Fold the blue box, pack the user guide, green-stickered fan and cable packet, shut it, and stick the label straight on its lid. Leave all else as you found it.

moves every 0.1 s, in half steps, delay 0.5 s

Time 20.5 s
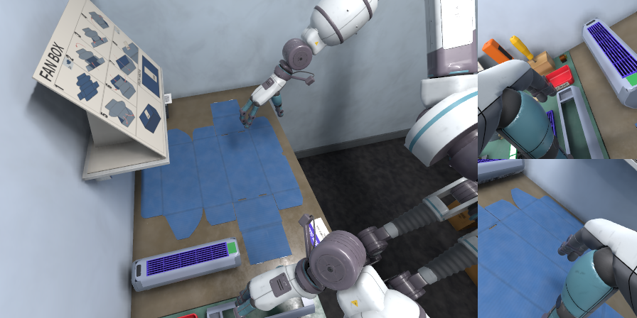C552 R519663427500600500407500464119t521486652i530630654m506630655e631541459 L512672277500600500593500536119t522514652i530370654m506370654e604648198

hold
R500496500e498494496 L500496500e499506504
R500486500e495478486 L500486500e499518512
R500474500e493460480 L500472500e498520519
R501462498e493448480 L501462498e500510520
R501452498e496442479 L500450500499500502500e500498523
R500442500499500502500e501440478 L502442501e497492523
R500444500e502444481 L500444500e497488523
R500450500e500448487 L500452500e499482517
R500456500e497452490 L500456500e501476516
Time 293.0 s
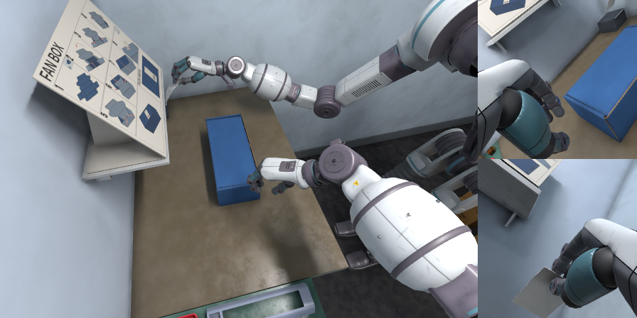C552 R431656477416553486448415492000t522555650i530569654m506570653e595683473 L517658346480598506594521473026t521466653i530419655m505418655e603594232

Rt503522490i498478490m500488494 L493500500 B496502498
L490500500 B494503497
L486500499500498500500 B492504497
L484498501 B491505497
L483498499 B490506496
L478500499500498500500 B488506495
L476500499 B487507495
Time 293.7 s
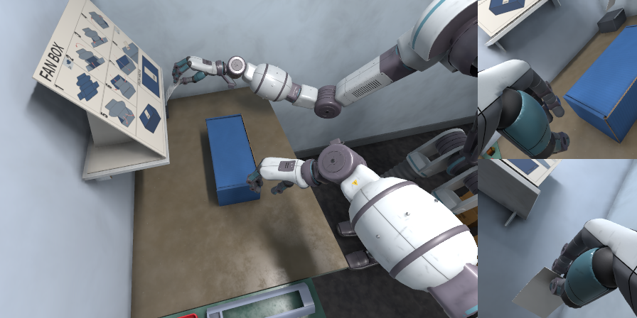C552 R432656478416553487447415492000t522555650i528569653m506570653e596683473 L516658346480598506594521472026t521466653i530419655m505418655e603594232

L474500500500498500500 B486507495
Rt503523489i504477489 L473498499 B486508494
L471500498500498500500e487498510 B485508494
L471500498e487494510 B485508494
Rt499523489i498479490m502491495 L471500498500496503500e487496510 B485508494
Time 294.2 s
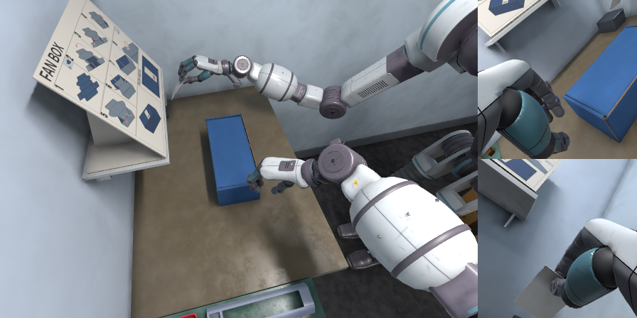C552 R438656479416553488447415493000t521554651i525569653m505568653e603683472 L517658346481598506594520472026t521466653i530419655m505418655e604594233

L473500499 B485508494
L472500501500498500500 B485508494
Rt496519492i493485493m500491495 L472500501500498500500 B485508494
Ri493486493 L474500500 B486508494
Rt497520491i494485493 L476502499500498500500 B487507495
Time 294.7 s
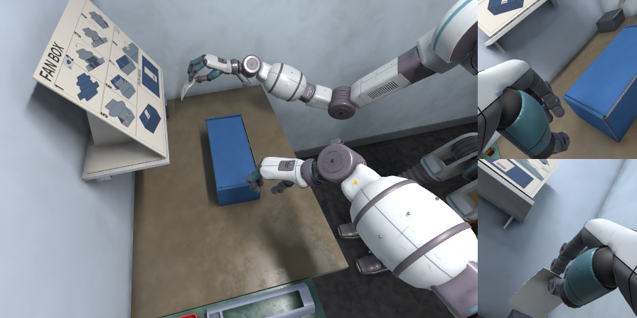C552 R448656481416553489447415494000t525554651i533568653m505568653e612683470 L517658346481598506594520472026t521466653i530419655m505418655e606594234

Rt500520491i498483492 L476500499500498500500 B488506495
Rt501522490i499481491m501490495 L477500500500498500500 B489506495
L482500501 B490505496
Rt502523490i499480491 L484500501 B492504497
Rt501524489 L488500499500498500500 B493503498
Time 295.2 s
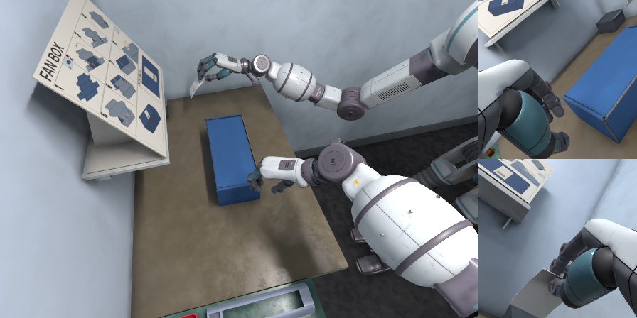C552 R458656483416553491447415495000t522553651i531568653m506569653e622683469 L517658347480598506594521472026t521466653i530419655m505418655e607594235

Rt501525489m500489495 L490500500 B495503498
Rt504526488i501479490
B499501499
hold
Rt505525489i493487493
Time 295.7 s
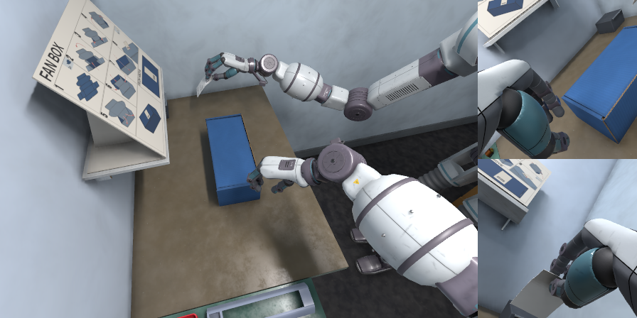C552 R465656484416553493447415496000t522553651i531567653m506568653e629683468 L517658347480598506594520471026t521466653i530419655m505418655e609594236

Rt506517493i493497498m501491495 L500500500
Rt507512496i495500500
Ri497495498m501492496
Rt508512495i499491496
Rt509513495i499490496
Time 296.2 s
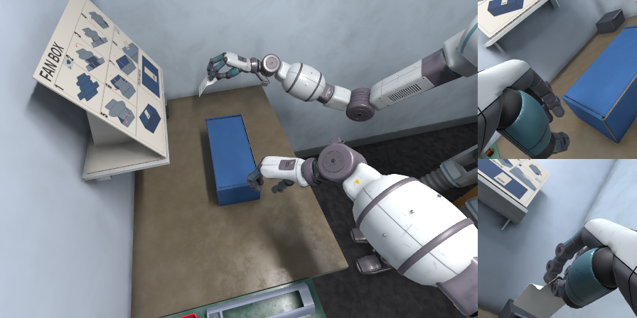C552 R467656485416553493447415496000t518554651i536559650m505568653e631683467 L517658347481598506594520472026t521466653i530419655m505418655e609594236

hold
Rt510514495
hold
R505500486503498500500
R517504455510490503500t511515495
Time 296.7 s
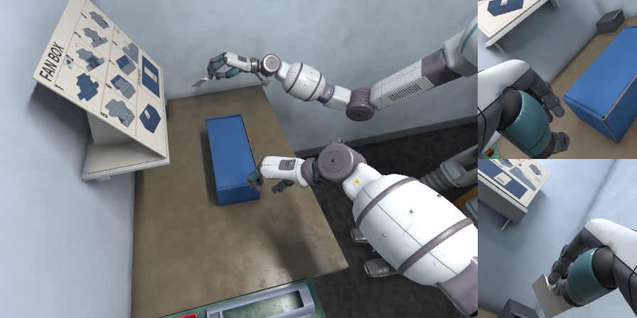C552 R467656485416553493447415496000t516556650i530563652m505567652e631683467 L517658347481598506594520472026t521466653i530419655m505418655e609594236

R529506424516484505500
R533508412520480507500t512517493i499490495m501492496e537514514
R534504407520480507500t513520491i499487494m501490496e533512510
R532506409519480505500t513524489i498485492m502489495e530508513
R532506409519478505500t513525488i498484492e527506514
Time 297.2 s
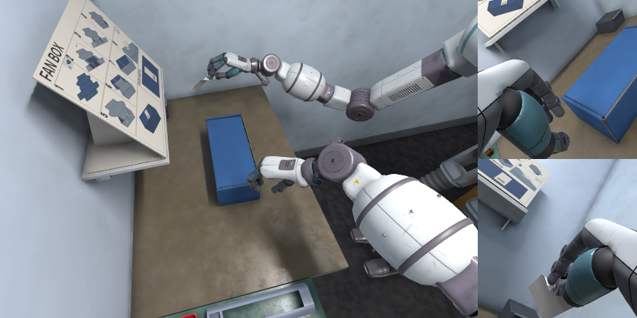C552 R467656484416553493447415495000t517556650i530562652m505567652e631684467 L517658347481598506594520472026t521466653i530419655m505418655e609594236

R532506409521478506500t514526488i499483492m502489494
R532508409520478507500t518527488i502485493m501486493
R532504409518480506500
R532504409519478505500t519528487
R532506409519478505500e509504502
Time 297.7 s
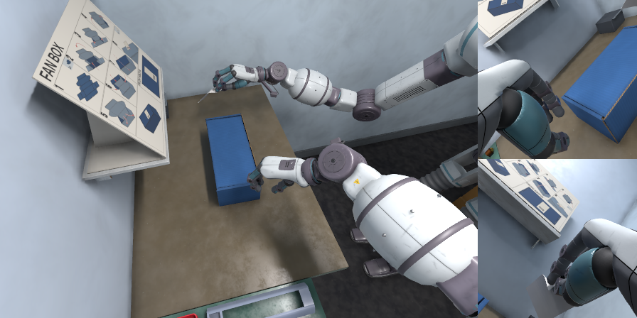C552 R475657465414550489453415476000t518556650i531562652m505566652e640687470 L517658347481598506594520472026t521466653i530419655m505418655e609594236

R534506410519478505500e507504498
R532506409518480506500e504502498
R531504410520480507500t521529487e500498503
R532506409521478506500e496498502
R529504424518482503500t522529486
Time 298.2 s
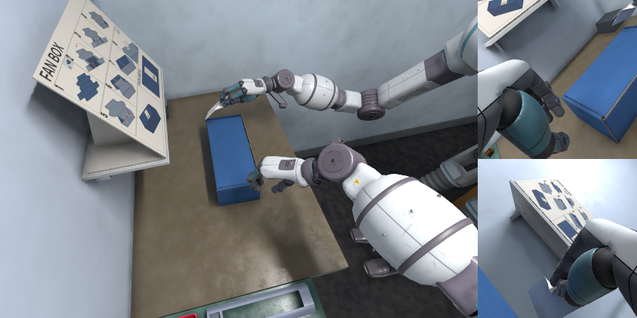C552 R484659439414548482465420452000t514555651i526562651m505568653e645688472 L517658347481598506594520472026t521466653i530419655m505418655e609594236

R516500457509490502500
hold
Rt523529486i503486494
R499500502500498500500
hold
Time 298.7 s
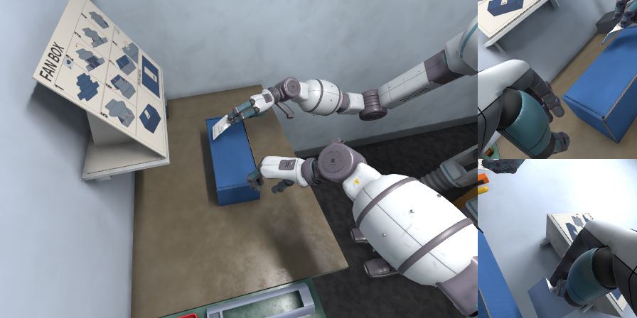C552 R493660416415547476479428434000t514555651i526562651m506568653e646689472 L517658347481598506594520472026t521466653i530419655m505418655e609594236

Ri497484491m501487493
Ri496482491
hold
hold
R497502500
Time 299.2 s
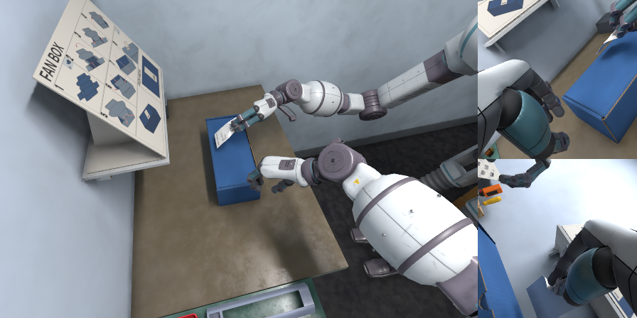C552 R495660411416547474483431430000t519556651i531561652m506566653e645688472 L517658347481598506594520472026t521466653i530419655m505418655e609594236

hold
R500500500
Rt519528485m501490494
hold
hold
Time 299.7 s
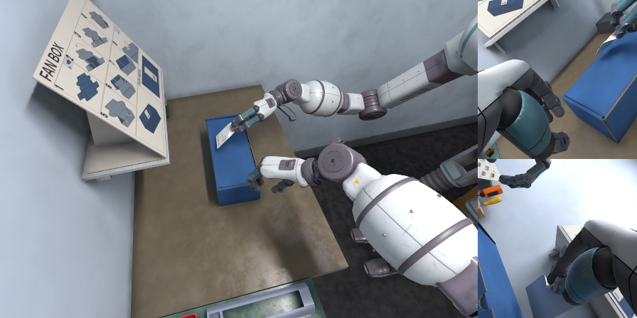C552 R495660411416547473483431430000t519556651i531563653m506564652e645688472 L517658347481598506594520472026t521466653i530419655m505418655e609594236

R498508499504496501500
R497516500513494503500
R497522500518492503500
R499522502518490503500
R500524500513492503500
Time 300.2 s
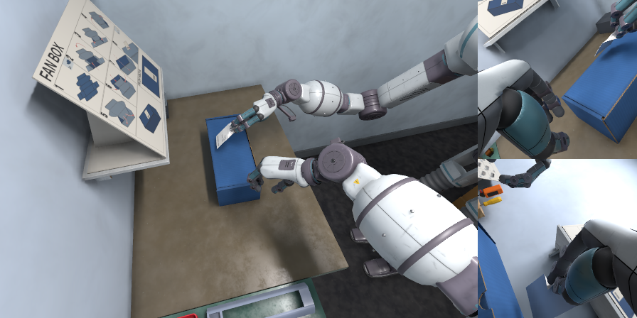C552 R495660411416547473483431430000t519556651i531563653m506564652e645688472 L517658347481598506594520472026t521466653i530419655m505418655e609594236

R503522500507494500500
R506524499504496498500
R509522502
R509522502
R506520502
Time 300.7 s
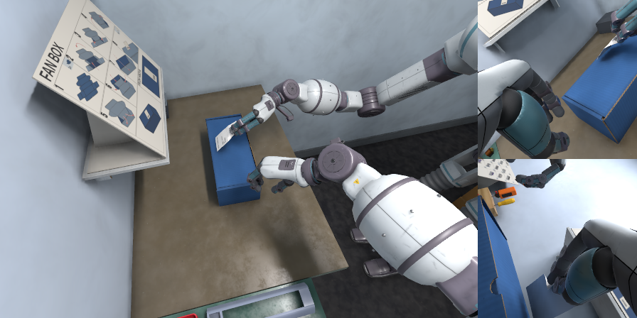C552 R494664411416548474489438422000t519556651i531563653m507564652e644686475 L517658347481598506594520472026t521466653i530419655m505418655e609594236

R504518501
R504516501
R504512501
hold
Rt520529485i498480490
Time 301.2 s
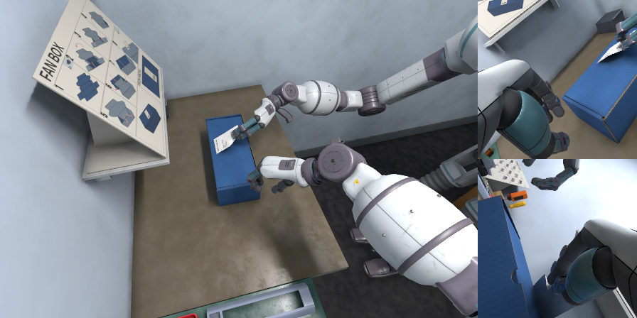C552 R496670411417549473491441420000t519556651i531563653m507564652e645686476 L517658347481598506594520472026t521466653i530419655m505418655e609594236

hold
hold
R500500500500502500500 L469502534497520498500t500498500i500504500m500503500
R503500500 L438502571495540494500t500495500i500506500m500505500
L418500593495550494500i500506500m500505500e425462584
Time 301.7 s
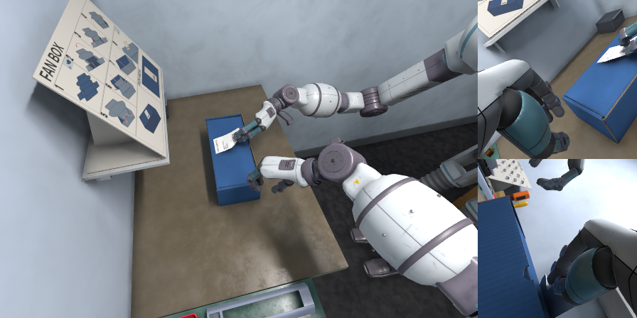C552 R497673411417549473491441420000t519556651i531563653m507564652e647687476 L517658347481598506594520472026t521466653i530419655m505418655e609594236

R500504503 L416500592496550492500t500496500i500506500m500505500
R502500501 L420500587495548494500t500497500i500506500m500505500
R504498498 L424498583496548495500t500497500i500506500m500505500
R504498498500502500500 L428500586496546495500t500497501i500507500m500505500
R503500500 L431506593496546495500t500496501i500506500m500505500
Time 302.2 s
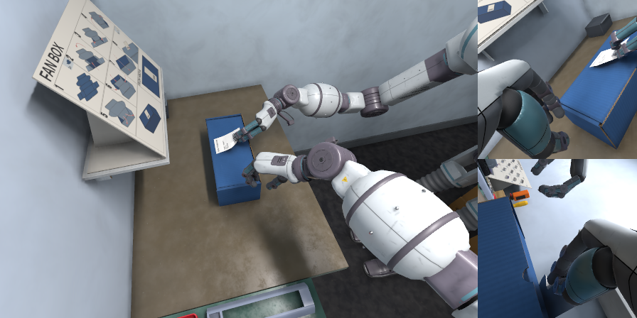C552 R497673411417549474490441420000t519556651i531563653m507564652e647687476 L513659351482598506591519464024t521465653i530421655m505420655e604592242

R502500501 L438516604495546496500t500496500m500505500
L447524608494544498500t500493499i500503499m500506499e454550654
L458528607494538498500t500493499m500504499e464538659
L466526600493534500500t500495500m500503500e473528666
L477534579494528501500t500498500m500499500e486528643
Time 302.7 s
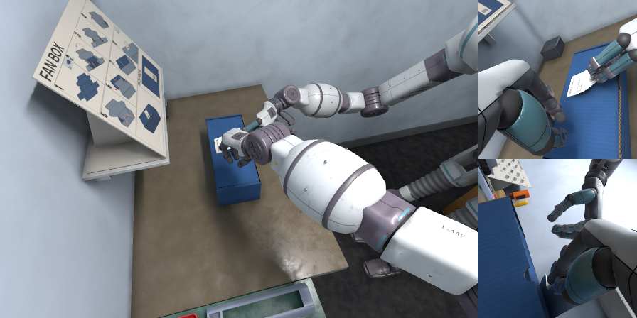C552 R498673411417549474490441420000t519556651i531563653m507564652e648688476 L492659375493600507566510425008t521458653i530431655m505428655e586588267

L487538550497518500500t501492497i500506498m501503499
Rt520530484i498480489m500490495 L495546519t502480492i499515494m501507497
L502546504499502502500t503476489i499517492m501509496
L503532500t502484494i499512495m500504498
Rm501492496 L502516501t501493497i499506497m500501500
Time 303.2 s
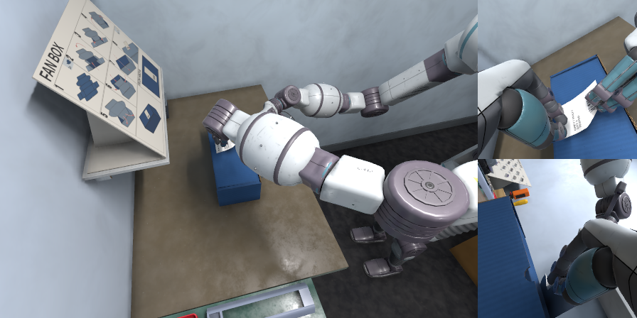C552 R498674411417550475489441420000t519556651i531563653m507564652e648688476 L479665400500600503535503406000t521451653i530435655m505435654e575600307

Lt500501500i499501500m500498501
L500500500t500502500i500501500m500498501
hold
hold
hold
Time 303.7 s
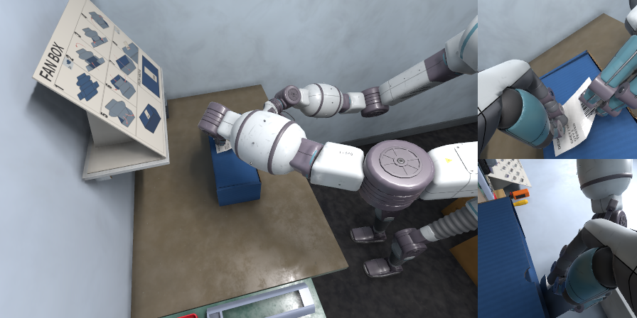C552 R498673411417549475489441420000t519556651i531563652m506564652e648688476 L478674407500600502527502404000t521447652i531437654m506439653e575606321

L501500498
hold
hold
Lt501498499
Lt501498500
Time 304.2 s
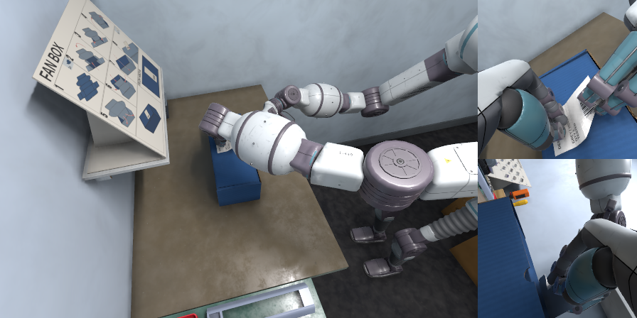C552 R498673411417549475489441420000t519556651i531563652m506564652e649688476 L478675407500600502527502404000t520451652i530436655m506437654e575607321

hold
Li499502499
L500504500t501497500
L500510500
L500516500
L500516500
L500518500t501494498i500505498m500501499
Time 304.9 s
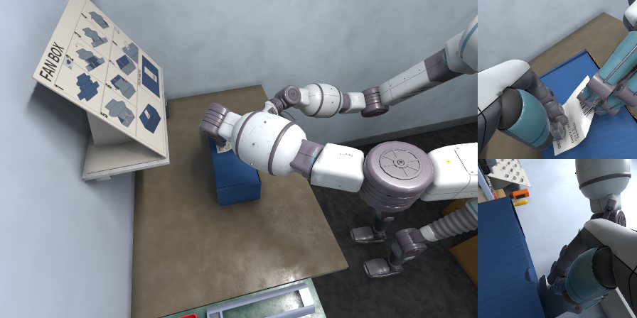C552 R498673411417549475489441420000t519556651i531563652m506564652e649688476 L478675407500600502527502404000t521451652i531436655m506437654e575607320

L500520500t502483493i500513495m500505497
L499522502t504471486i499521490m501509495
L499524502t505468484i499523489m501510495
Li498522489
L497524500
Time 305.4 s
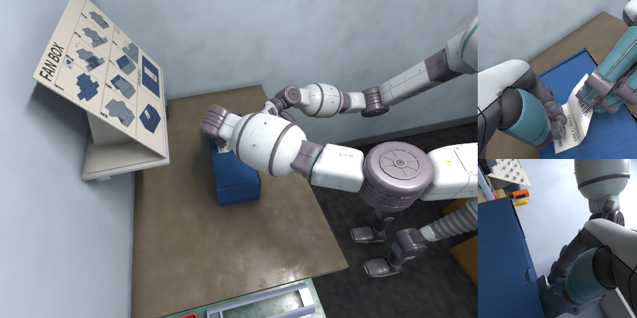C552 R498673411417549475489441420000t519556651i531563652m506564652e648688476 L478676407499600502527502404000t521449653i530435655m506437654e575607321

Lt507469485i500522489
L499526502
hold
hold
hold
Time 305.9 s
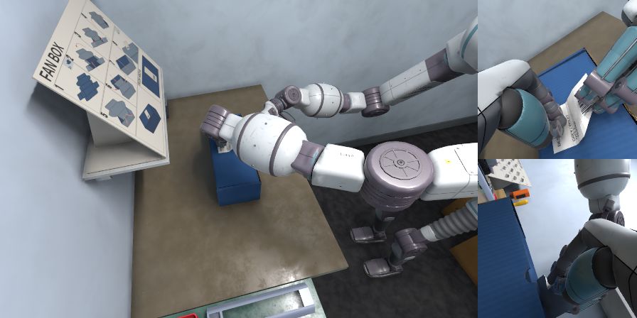C552 R498673411417549475489441420000t519556651i531563652m506564652e648688476 L478677407500600502527502404000t519447651i529437654m507439653e575608321

R496504502
hold
hold
hold
hold
R497502500t514522490i498486493m500494497
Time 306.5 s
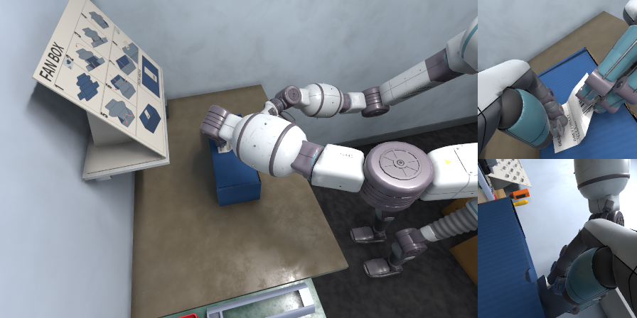C552 R498673411417549475489441420000t519556651i531563652m506564652e648688476 L478677407499600502527502404000t520447651i530438654m507439653e575608321

R497500500t504506498i500496499m500499500
R497498500t500499499i501501500m500501500
R497498500t500498499i502502500m500502500
Rt500497499i501503500m500502500
Ri501503500m500502500
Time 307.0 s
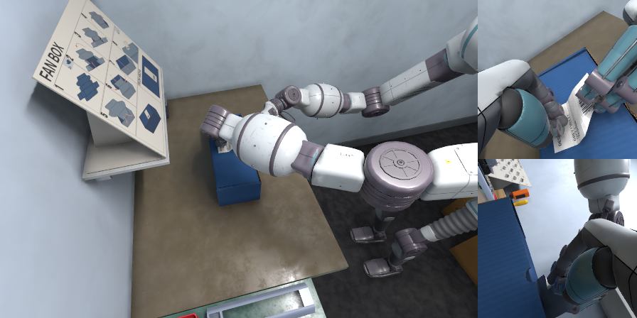C552 R498674411417549475489441420000t519556651i531563652m506564652e649688476 L478677407499600502527502404000t520447651i531438654m507439653e575608321

Rt499496500i501505500m500504500
Rt500489501i501510501m500508501
Rt501484503i498512502m500508502
Rt502483503i498509502m500506502
Rt501484503i498503501m500503501
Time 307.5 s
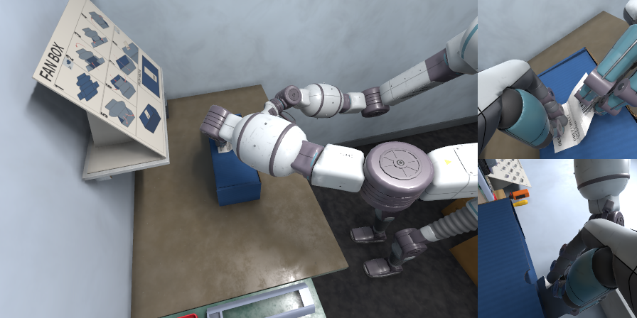C552 R498673410417549475489441420000t518554650i532565653m505566652e648688476 L478677407499600502527502404000t520447651i531438654m507439653e575608321

R495504504t500488502i499499500m500502500
R495502504t499491502 L497528500
R493502502t498493502
R493502502t497495502i499499500
Rt497498501
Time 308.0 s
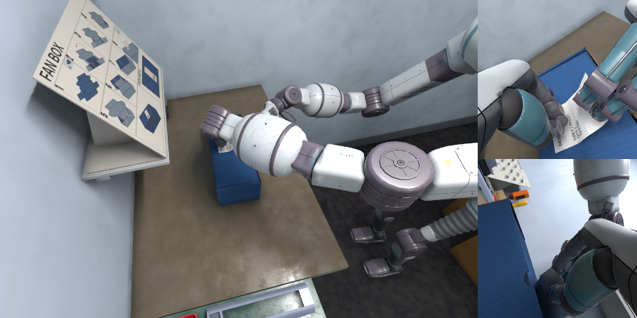C552 R499673410417549475490441420013t522543652i531578654m505575654e648688476 L478677407499600502527502404000t520446651i531438654m507439653e575608321

Rt496499500 L498528499
R494504501t496500500
Rt497501500
R496502499t498501500
Rt499502500
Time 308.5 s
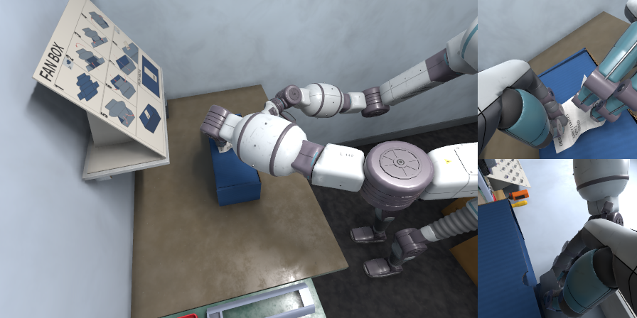C552 R499672410417549475490441420023t524534654i530577655m505577654e648688476 L478677407499600502527502404000t520446651i531438654m507439653e575608322

R496502499t500503499
R496504499500500500500t501503499
hold
hold
hold
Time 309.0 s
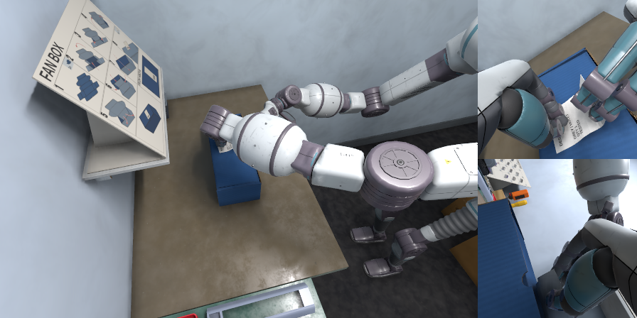C552 R498672410417549475489441420021t520536654i530577655m505577654e648688476 L478677407499600502527502404000t520446651i531438654m507439653e575608322

hold
R494504501
hold
R492508501
hold
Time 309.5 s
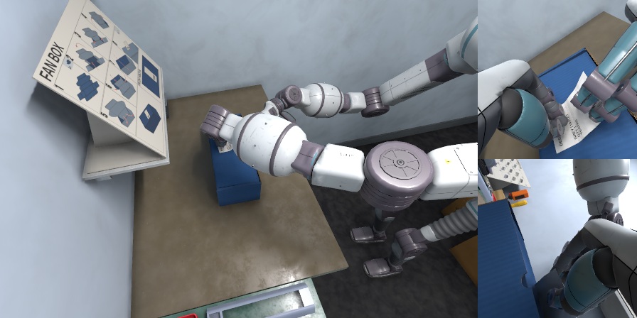C552 R498672410416549475490441420018t521539653i530577655m505577654e648688475 L478677407499600502527502404000t520446651i531438654m507439653e575608321

hold
hold
R500504503
R508504503
R509504505
R509504505
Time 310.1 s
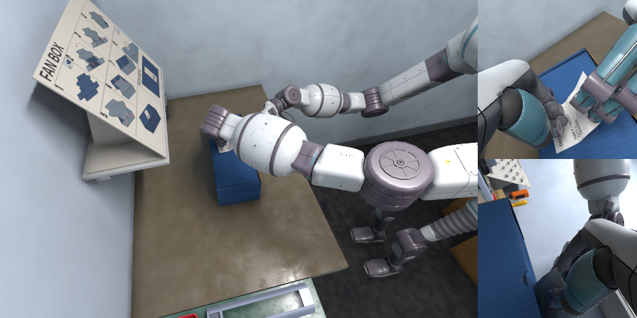C552 R498672410416549475490441420018t521539653i530577655m505577654e648688475 L478677407499600502527502404000t520446651i531438654m507439653e575608321

R509504505
R510506503
R510504503
R509504505
R509504505
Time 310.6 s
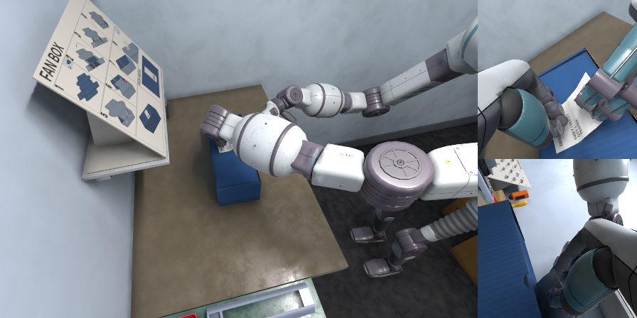C552 R500672410416549475489441420018t521539653i530577655m505577654e649688476 L478677407499600502527502404000t520446651i531438654m507439653e575608321

R509504505
R512504504
R515502507
R527498511
R540490521
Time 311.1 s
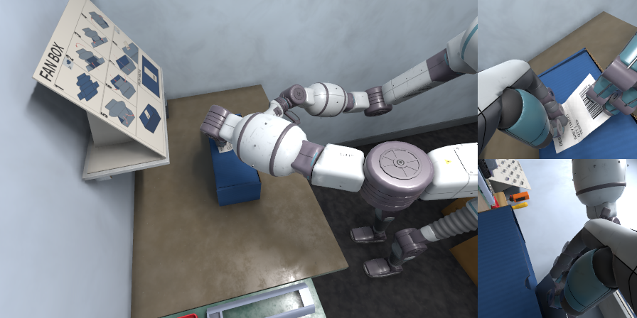C552 R503672411416549475489441420018t521539653i530577655m505577654e653688478 L478677407499600502527502404000t520446651i531438654m507439653e575608321

R554480542
R560470564
R563464579
R557466577
R535478550
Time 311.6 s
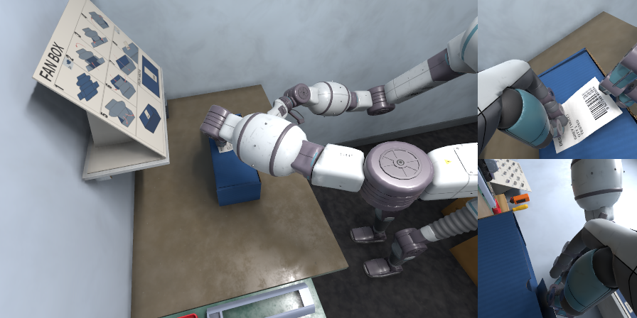C552 R508672412416549475489441420018t521539653i530577655m505577654e657688480 L478677407499600502527503404000t520446651i531438654m507439653e575608321

R510494520
R496504502500500500500
hold
hold
L503528500
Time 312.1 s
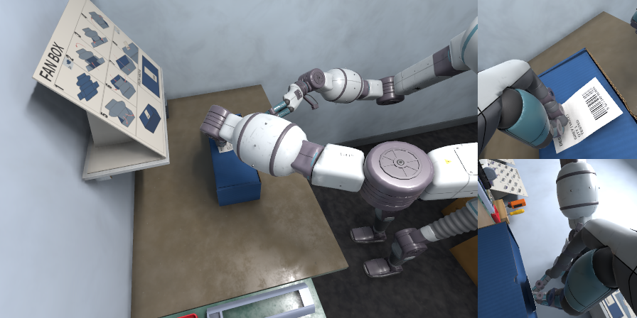C552 R524664428416549475489441420018t521539653i530577655m505577654e672684493 L478677407499600502527502404000t520446651i531438654m507439653e575608321

L512526501
L520526503498500499500
L526526505
L531524506
L531524506
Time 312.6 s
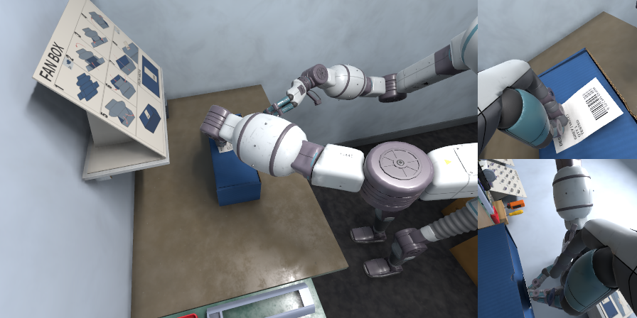C552 R526662430416549475489441420018t521539653i530577655m505577654e674683495 L478677407499600502527503404000t520446651i531438654m507439653e575608321

L531524506
L528522506
L528522506
L528522506
L528522506
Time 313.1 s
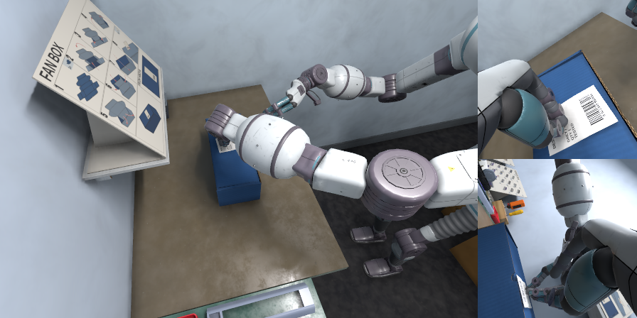C552 R525663430416549475489441420018t521539653i530577655m505577654e674683495 L481677408499600502527502404000t519446651i530438654m507439653e575608316

L528522504
L528522504
L529522505
R497502500 L528522506498500499500
L528522506
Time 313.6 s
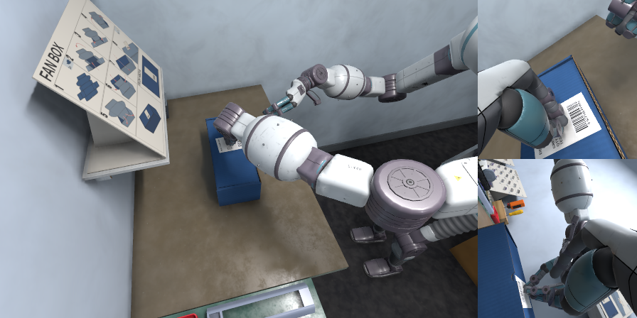C552 R526663430416549475489441420018t521539653i530577655m505577654e674683495 L488677410499600502527502404000t519446651i531438654m507439653e576608310

L524524506
hold
hold
hold
hold
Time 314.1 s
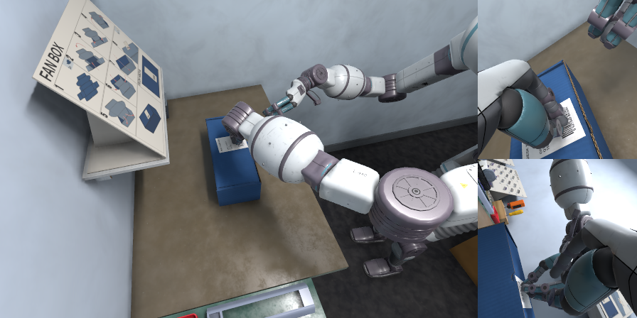C552 R526663430416549475489441420018t521539653i530577655m505577654e674683495 L494677411499600502527502404000t519446651i531438654m507439653e576608305

hold
L502482497
L507460488
L509438472500496500500t504483492i499511494m500500498
L519440452503488500500t502508500i499488501m499490501e509456429
L527448425504480501500t501526503i499475502m499476502e519456396
L534466403506474502500t501528503i499478501e531462375
